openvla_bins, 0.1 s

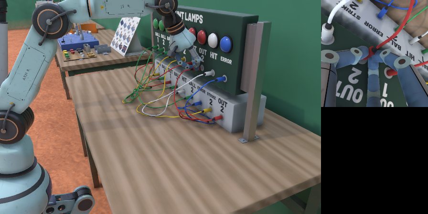R 120 -150 956, 43 72 54, -50 -32 81, 3, tips 0 -19 144, 2 3 145, -7 2 147. Base. Camera 473, -3 -90 -43

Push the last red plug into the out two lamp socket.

126 128 127 128 128 128 76 128 123 135 133 131 140 122 131 141 128 128 128
